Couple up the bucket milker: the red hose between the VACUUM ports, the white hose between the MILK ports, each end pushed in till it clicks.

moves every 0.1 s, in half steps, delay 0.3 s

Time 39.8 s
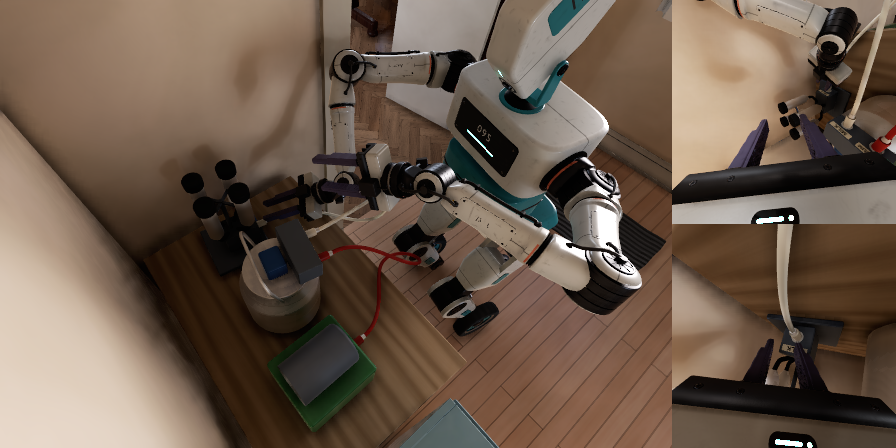C556 R448737420411546498509514401038e507661480 L492664395422542546527589464058e604640318

hold
hold
hold
hold
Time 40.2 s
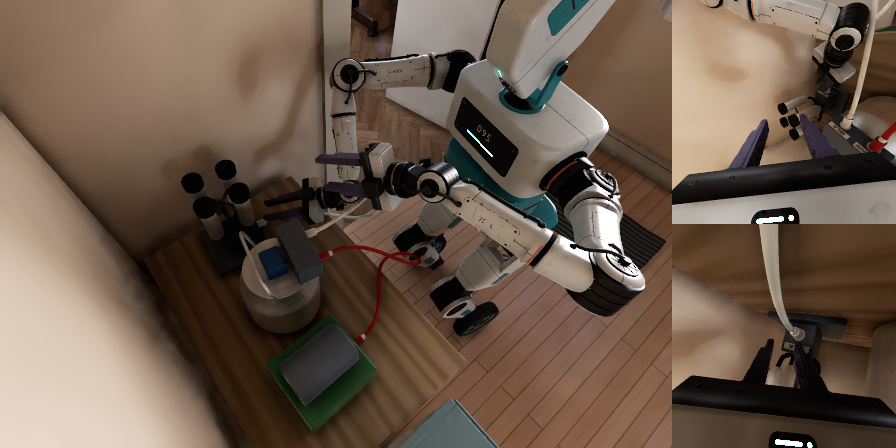C556 R449737421407536500504511401038e507664478 L493664395422543546528589464058e605640318

hold
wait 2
R504488502502500496500
R510472505506498489507
R519448507511496480500
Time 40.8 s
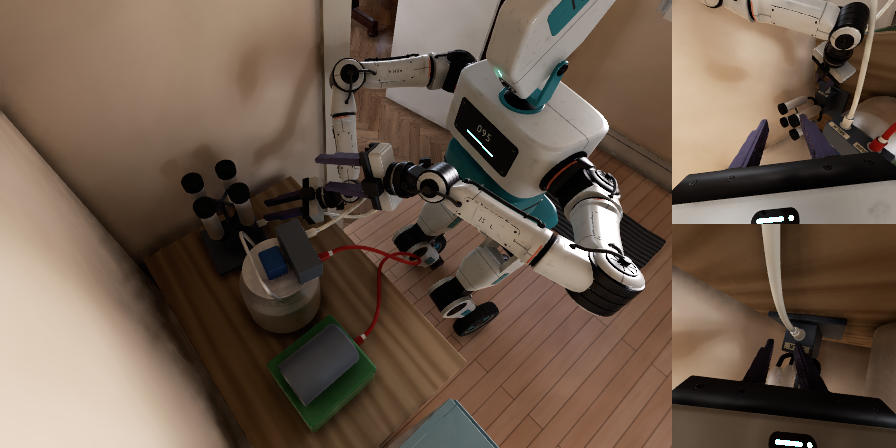C556 R449737421407536500504511401038e507664478 L493664395422543546528589464058e605640318

R526430512515496471513
R532416515516494467500
R533412516517494464512
R534414515517494464500
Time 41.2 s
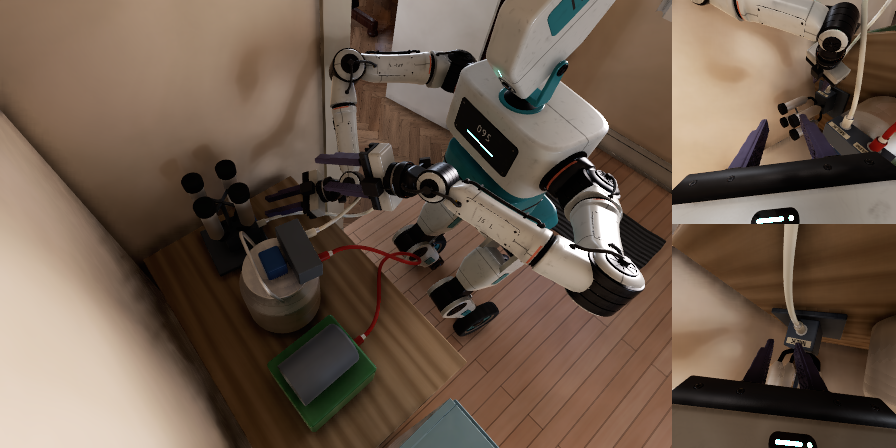C556 R450733422409541500506514401038e508657482 L493664395422543546528589464058e605640318

R533422514516494467500
R525440510513496475500
R517462507510498484500
R507482505
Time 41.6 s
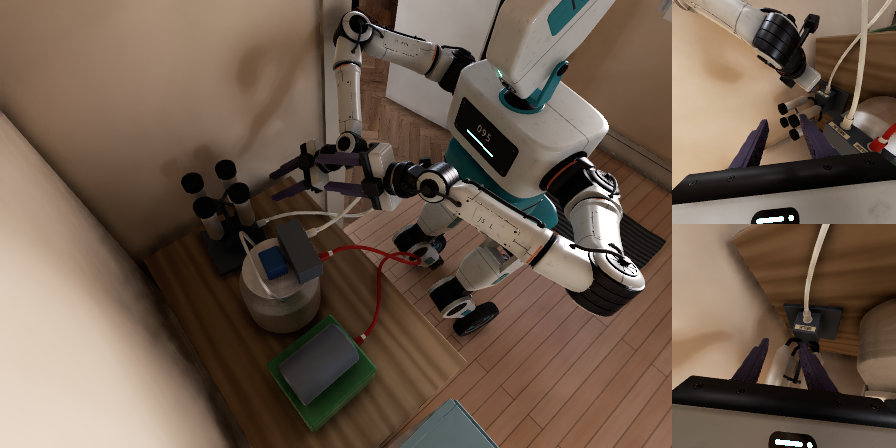C556 R458712425423564503516524404056e511640492 L493664395422543546527589464058e605640318

R501494502500500497500
hold
hold
hold
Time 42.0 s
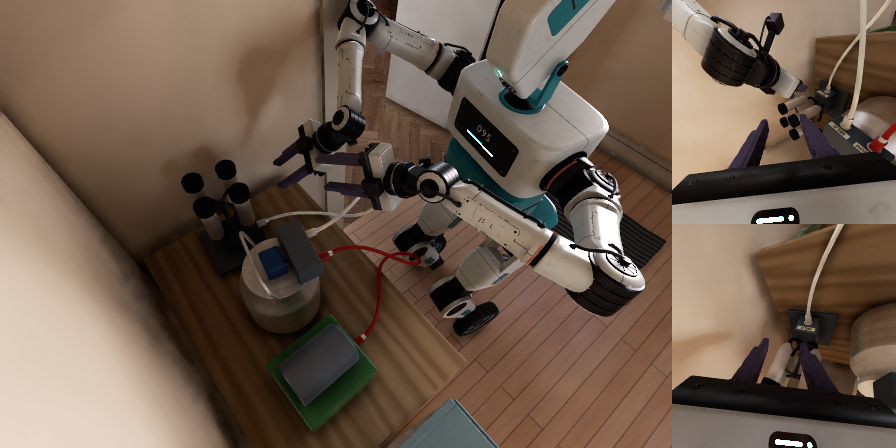C556 R462703427432573506522528407056e514634495 L493664395422543546528589464058e605640318

hold
hold
hold
hold
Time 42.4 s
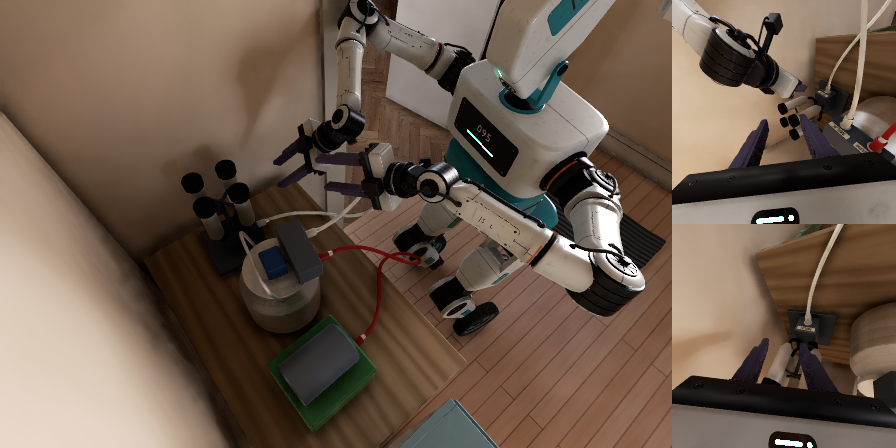C556 R462703427433574505522527406056e514634495 L493664395422543546528589464058e605640318

hold
hold
hold
hold
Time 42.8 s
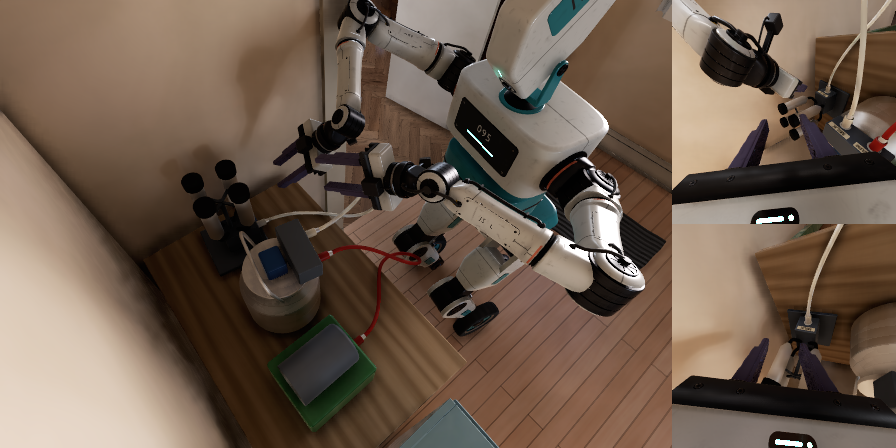C556 R462703427433574506522527406056e514634495 L493664395422543546528589464058e605640318

hold
hold
hold
hold
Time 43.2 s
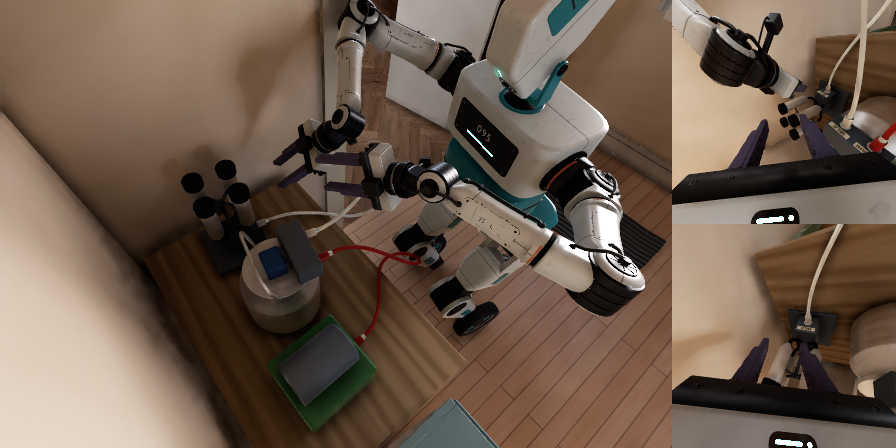C556 R462703427433574506522527406056e514634495 L493664395422543546528589464058e605640318

done
